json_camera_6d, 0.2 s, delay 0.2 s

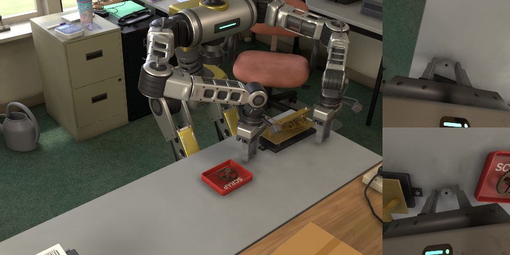R 181 83 1431, -1 84 54, -56 44 -70, 42. L 432 30 1515, 0 84 54, -64 41 -65, 43. Base. Camera 1634, 0 -84 -54
{"right": {"position": [0.181, 0.083, 1.431], "rotation": [0.830, 0.305, -0.467, -0.558, 0.443, -0.702], "gripper": 0.042}, "left": {"position": [0.432, 0.030, 1.515], "rotation": [0.767, 0.344, -0.541, -0.641, 0.413, -0.647], "gripper": 0.043}, "base": [0.000, 0.000, 0.000]}

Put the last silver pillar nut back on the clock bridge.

{"right": {"position": [0.182, 0.083, 1.431], "rotation": [0.830, 0.304, -0.467, -0.558, 0.443, -0.702], "gripper": 0.000}, "left": {"position": [0.432, 0.030, 1.515], "rotation": [0.767, 0.343, -0.542, -0.641, 0.412, -0.647], "gripper": 0.000}, "base": [0.000, 0.000, 0.000]}
